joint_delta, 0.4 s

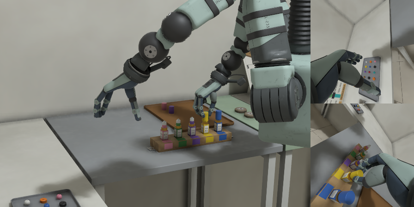R joints 150 14 -34 136 -42 -1 -72, 376 -260 901, 0 0 -100, 75 66 0, 13, tips 12 26 105, 20 50 106, 5 52 105, -8 36 47. L joints 170 -13 -36 129 -34 -11 -11, 433 288 1053, 0 0 -100, -100 0 0, 81, tips 13 10 103, 18 -89 104, 3 -89 105, -11 -90 102. Torso joints 681. Base. Camera -109 1373 1444, 36 -89 -29, -92 -38 0

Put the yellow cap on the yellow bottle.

R499496502505504512506502t500499500i500501500m500501500r500500500 L501500500500500500500500 B500500500
